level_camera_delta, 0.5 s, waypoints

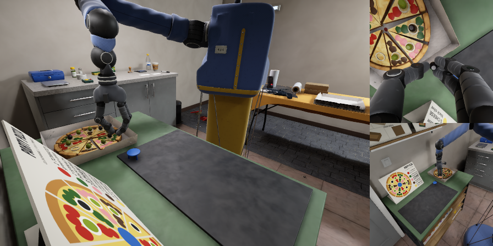R -265 302 606, 0 100 0, 100 0 10, 7, tips 0 -15 176, 15 16 178, -15 15 178. Base. Camera 394, 1 41 91, 100 -2 0

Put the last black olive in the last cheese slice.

R358509478500500501497t500501500i500497499m500500500 B500500500
